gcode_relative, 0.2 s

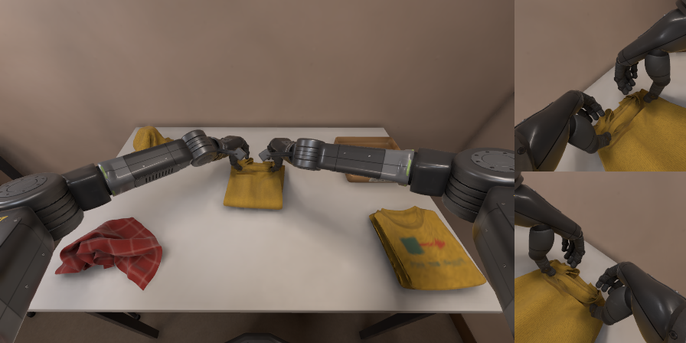R 641 -50 837, 20 21 -96, 96 17 24, 32, tips 15 23 124, 21 70 125, 4 70 125, -13 70 122, -28 73 109. L 649 50 835, 16 -24 -96, -91 34 -24, 32, tips 15 -23 124, 21 -70 125, 4 -71 125, -13 -71 121, -28 -73 109. Base. Head 0 42. Camera 114 0 1345, 69 0 -72, 0 -100 0

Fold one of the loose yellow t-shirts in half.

T1 G91 G1 X-10.4 Y2.3 Z1.2 A0.5 B-2.6 C-0.1 S32.2
T2 G91 G1 X-10.6 Y-1.6 Z2.0 A-0.9 B-2.4 C0.0 S32.5
